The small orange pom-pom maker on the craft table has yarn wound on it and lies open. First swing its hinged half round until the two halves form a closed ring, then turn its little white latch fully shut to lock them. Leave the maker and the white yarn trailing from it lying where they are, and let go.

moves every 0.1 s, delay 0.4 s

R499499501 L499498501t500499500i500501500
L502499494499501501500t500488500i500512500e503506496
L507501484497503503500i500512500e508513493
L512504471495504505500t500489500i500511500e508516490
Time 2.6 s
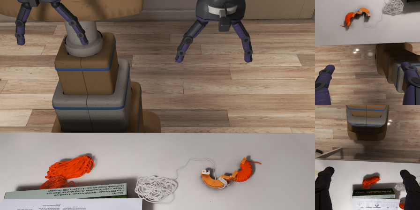C545 R437597406500600500600500498126t500426646i500574647e384512414 L528599389500600501400500502126t500575646i500426647e551507436

L517505462494505507500t500493500i500511500
L519506456493506508500t500494500i500511500
L520506455493507509500t500495500i500511500
L520506455493507509500t500494500i500511500
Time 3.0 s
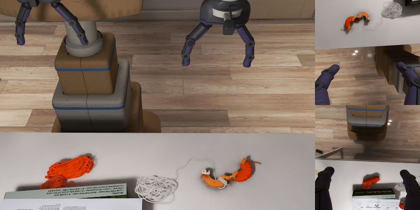C545 R437597406500600500600500498126t500426646i500574647e384512414 L531600380494600496400494506106t500561646i500439647e553511434

L520506455493507509500t500493500i500511500
L517504459493506508500t500492500i500511500
L513503469495504506500t500492500i500511500
L507501482496503503500t500492500i500512500
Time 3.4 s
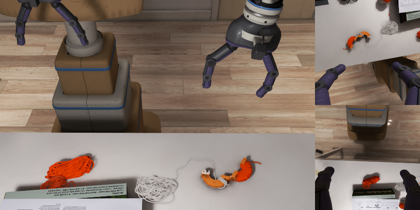C545 R437597406500600500600500498126t500426646i500574647e384512414 L539603361480598490403482517085t500554646i500453647e552517426

Lt500492500i500512500
L499498500499500500500t500493500i500512500
Lt500489500i500506500
L499498501t500488500i500505500
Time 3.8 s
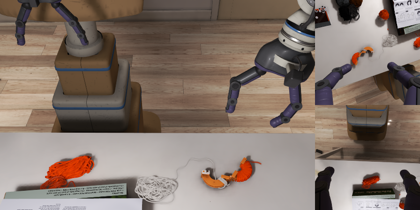C545 R437597406500600500600500498126t500426646i500574647e384512414 L544605350473595486406476523065t500545646i500464647e548524418

Lt500488500
Lt500497499i500508498
Lt500499500i500501500
R499501502 L499501502t500497500
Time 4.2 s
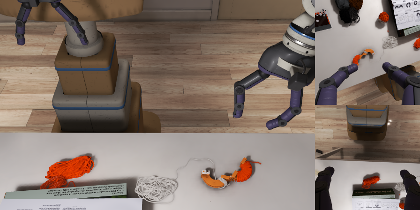C545 R437597406500600500600500498126t500426646i500574647e384512414 L544605349472595485406476523043t500533647i500474647e548524418

R499506502e501515494 L499506501t500496500e497505498
R499513501e501527491 L499513501e495509499
R499521501e501535490 L498520501i500499500e495515499
R499525501e502535491 L498524502e497519498
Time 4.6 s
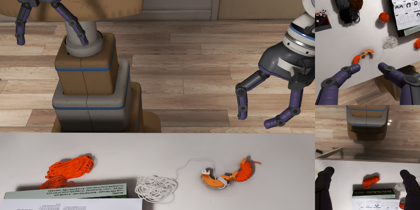C545 R437597406500600500600500498126t500426646i500574647e384513414 L544605349472595485406476523034t500528646i500477647e548524417

R499527502e502535491 L499526502e497521497
R499524501e502532493 L500523502e498521497
R499519501e501526496 L499518501e498520497
R498518501e501526496 L499518501e498521497
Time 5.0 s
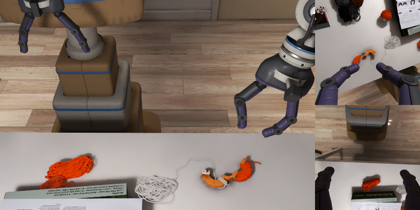C545 R437605406500600500600500498126t500426646i500574647e384525410 L544613349473595486406476523033t500525646i500476647e547529417

R498521502e502527496 L499520502e497522496
R499522502e502527496 L499521501e498523496
R499521501e502525497 L499521501e498522496
R499519501e501522498 L499518501e498521496
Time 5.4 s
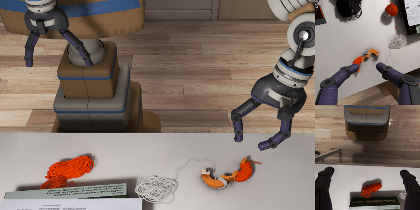C545 R437616406500600500600500498126t500426646i500574647e384537408 L544624349473595486406476523033t500525646i500476647e546536417

R499521501e501522498 L499520502e498522496
R499521501e501522498 L499520502e498522496
R499521501e501523497 L499520501e497522496
R499517502e501521498 L499516501e497520496
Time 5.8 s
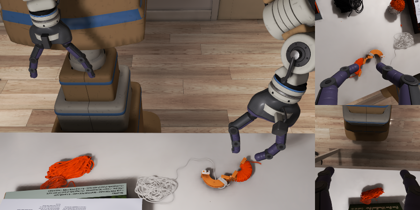C545 R437624406500600500600500498126t500426646i500574647e384547407 L544632349473595486406476523033t500525646i500476647e546544417

R499512502e501516500 L498510502e497516498
L498503502e497509498
Le498505497
L499498501
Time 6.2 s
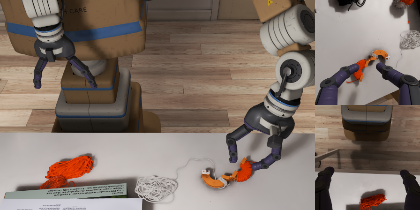C545 R437634406500600500600500498126t500426646i500574647e384556406 L544642349473595486406476523033t500525646i500476647e545552416

hold
hold
L498507500500500501500
L497515500
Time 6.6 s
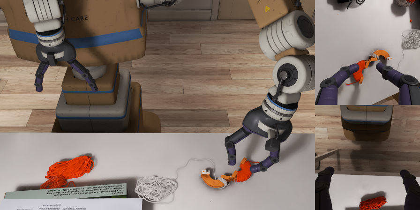C545 R437634406500600500600500498126t500426646i500574647e384558406 L544642349473595485406476523033t500525646i500476647e544553416

L496519499e506516493
L496518499e507516494
L498516500
L499514501
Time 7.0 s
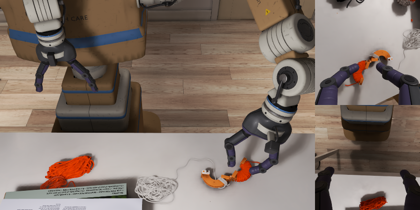C545 R437634406500600500600500498126t500426646i500574647e384558406 L544645349472595486406475523033t500525646i500476647e544555415

L499509501
L499504502
L499502501
hold
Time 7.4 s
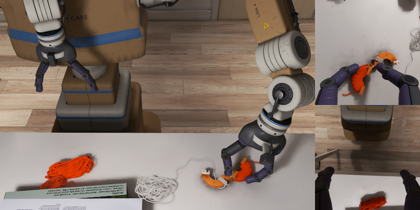C545 R437634406500600500600500498126t500426646i500574647e384558406 L543653349472595486406475523033t500525646i500476647e546560414

hold
L499501502
L499501503500495499500
L499500504501490499500
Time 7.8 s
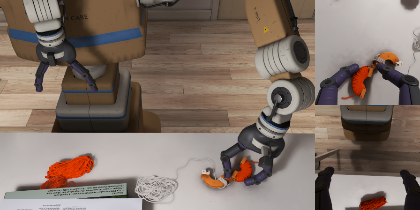C545 R437634406500600500600500498126t500426646i500574647e384558406 L543654349471595486406475523033t500525646i500476647e547561413

L499500505501485499500t500499501
L499500506502482499500
L499500507502481499500
L498500507502481499500
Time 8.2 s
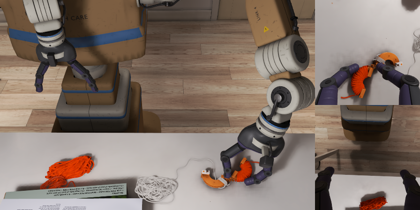C545 R437634406500600500600500498126t500426646i500574647e385558406 L543654349472595484405475517033t500525646i500476647e547560414

L498500507502480500500t500499500
L498500507502480500500
L497500507502480500500
L497499506503480500500
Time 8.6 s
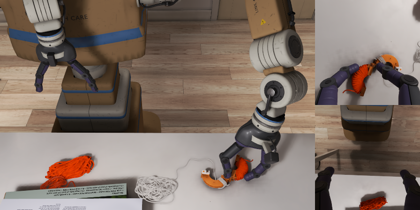C545 R437634406500600500600500498126t500426646i500574647e385558406 L543654351478595479404475489033t500525646i500476647e549557417

L496499506503480500500
L496500506502480500500
L496500506502480500500
L496499506502480501500
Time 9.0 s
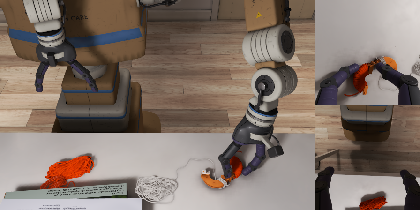C545 R437634406500600500600500498126t500426646i500574647e385558406 L543654353482596477410475465032t500524646i500476647e550556420

L496499505502481501500
L495499505502481501500
L495500505502480501500
L495500504502480501500t500500499
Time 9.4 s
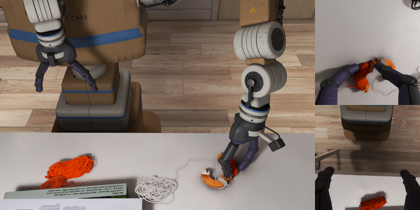C545 R437634406500600500600500498126t500426646i500574647e384558406 L541654354488596475424475440032t500524646i500476647e551554421

L495499504501480501500
L495499504501480502500
L494499503501480502500t500501500
L494499503501481502500
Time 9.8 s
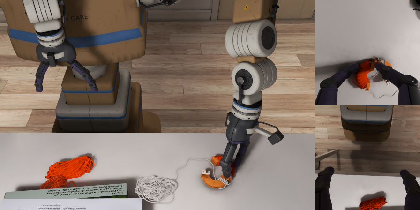C545 R437634406500600500600500498126t500426646i500574647e384558406 L540654356493596475443475422032t500524646i500476647e550554421

L494499502501481501500
L494499502501481502500
L494499502501481502500t500500501
L494499502500480502500
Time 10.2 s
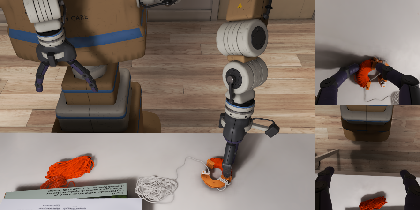C545 R437634406500600500600500498126t500426646i500574647e385558406 L538654357497597475468475409033t500525645i500476647e550554421

L495499501500480502500
L494500500500481502500
L495500500501481502500
L494499501501482502500
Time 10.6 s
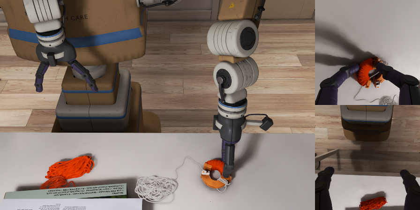C545 R437634406500600500600500498126t500426646i500574647e385558406 L536654357502597475498475403032t500525646i500476647e548554420

L496499501500485501500
L497500500500490501500
L498500501500495500500
hold
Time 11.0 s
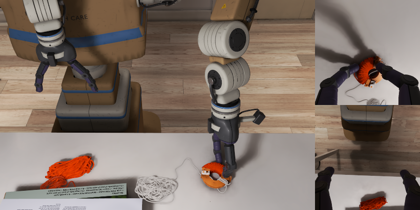C545 R437634406500600500600500498126t500426646i500574647e385558406 L534654357505597476522476405033t500525646i500475647e546554417

hold
hold
L499495501500500501500t500502500i500498500
L497492502499500502500e506502504
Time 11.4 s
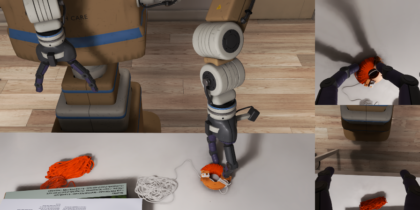C545 R437634406500600500600500498126t500426646i500574647e385558406 L534654357507597476531475408033t500525646i500476647e545554417

L494490501496501505500e516506510
L491492500493501509500e522510514
L489494498491500511500e524512516
L489498498491500512500
L489498498491500511500
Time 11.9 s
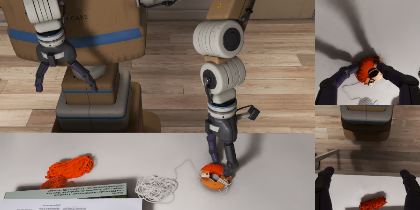C545 R437634406500600500600500498126t500426646i500574647e385558406 L533652357505597475532475409036t500527646i500474647e548555419

L489500498491500511500
L489503497490500512500e517517512
L490507497491500511500e515519509
L494507498494500507500
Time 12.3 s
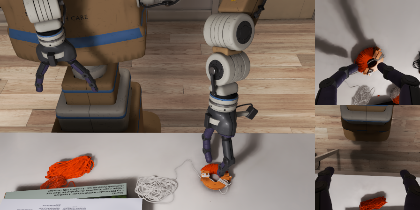C545 R437634406500600500600500498126t500426646i500574647e384558406 L529651355491593464536470412037t500527646i500474647e558560426

L497505500
L499502501
hold
hold
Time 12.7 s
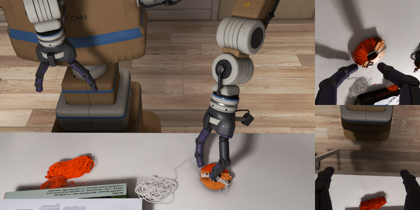C545 R437634406500600500600500498126t500426646i500574647e384558406 L524653354477585453541465416037t500527646i500474647e564566430

hold
hold
L499497501
hold
L498497502
